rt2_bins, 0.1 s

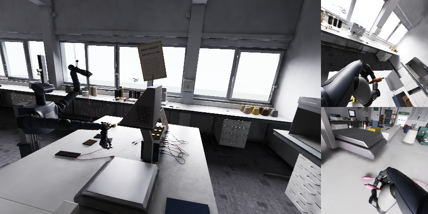R 743 -247 49, 47 -9 -88, -18 -98 0, 1, tips 18 34 106, 19 57 108, 7 44 64, -10 42 57, -21 41 52. L 391 375 672, 82 -43 -38, -42 -90 11, 2, tips 18 -34 106, 19 -56 108, 7 -45 63, -10 -43 56, -22 -42 51. Base. Camera 1027 -1394 761, 13 96 -25, 99 -12 7

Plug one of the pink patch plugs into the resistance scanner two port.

0 116 124 144 128 124 130 255 128 129 128 128 127 127 128 128 128 128 128 128 127 129 127 128 128 128 128 128 128 254 128 128 128 128 128 128 128 128 128 128 128 128 128 128 128 128 128 128
